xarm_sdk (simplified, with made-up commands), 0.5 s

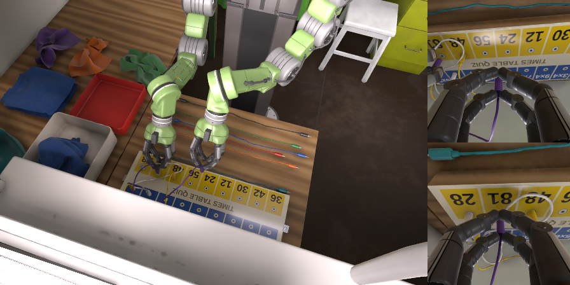R 583 -175 85, 50 0 -87, 1 100 0, 0, tips 18 -5 147, 18 7 147, -18 12 147, -18 -6 147. L 567 -19 161, 47 -5 -88, 11 99 0, 0, tips 18 5 146, 18 -7 147, -18 -9 147, -18 9 147. Base. Camera 911 99 942, -46 -13 -88, -30 95 2
right.set_servo_cartesian([583.4, -174.9, 85.3, -179.9, 30.0, 179.8])
right.set_gripper_position(0)
right.move_thumb(18.3, -5.3, 146.8)
right.move_index(18.4, 6.7, 146.9)
right.move_middle(-18.4, 11.5, 147.5)
right.move_ring(-18.4, -6.4, 147.3)
left.set_servo_cartesian([567.0, -19.4, 160.9, 179.7, 28.0, 173.7])
left.set_gripper_position(0)
left.move_thumb(18.3, 5.2, 146.3)
left.move_index(18.4, -7.3, 146.6)
left.move_middle(-18.4, -9.0, 147.1)
left.move_ring(-18.4, 9.0, 147.2)
base.move(0.0, 0.0, 0.0)

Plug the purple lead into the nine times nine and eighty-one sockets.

right.set_servo_cartesian([583.5, -174.7, 77.7, -179.9, 30.1, 179.8])
right.move_thumb(18.3, -0.6, 144.9)
right.move_index(18.4, -0.3, 144.0)
right.move_middle(-18.4, 3.4, 144.7)
right.move_ring(-18.4, 1.2, 144.3)
left.set_servo_cartesian([566.9, -19.4, 161.1, 179.7, 28.0, 173.7])
left.move_thumb(18.3, 1.5, 144.7)
left.move_index(18.4, -2.2, 144.7)
left.move_middle(-18.4, -3.0, 144.8)
left.move_ring(-18.4, 3.1, 144.9)
base.move(-0.2, 0.0, 0.0)
